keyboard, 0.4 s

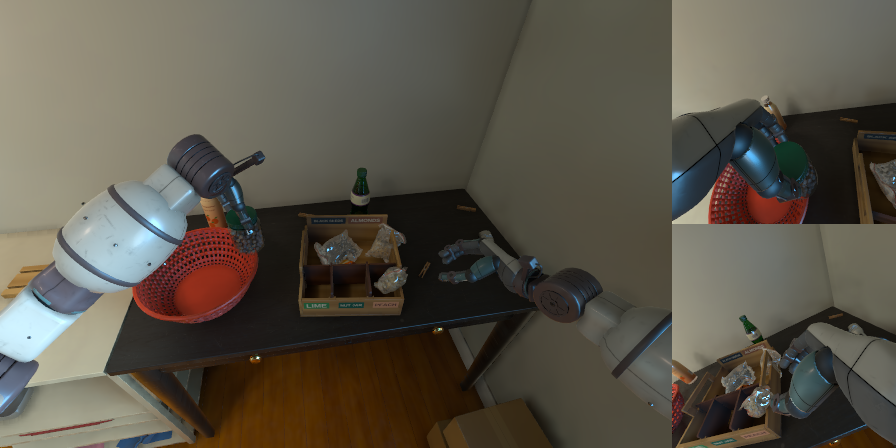R 279 589 501, -78 58 24, 30 2 95, 50, tips 21 23 153, 30 93 155, 6 93 155. L -245 496 598, 16 98 11, 56 0 -83, 68, tips 21 -5 154, 30 -94 154, 5 -93 155. Base. Head 8 42. Camera 1533, 0 67 74, 100 0 0

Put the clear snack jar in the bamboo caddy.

R> x1 L> d91 r2 s18 x15
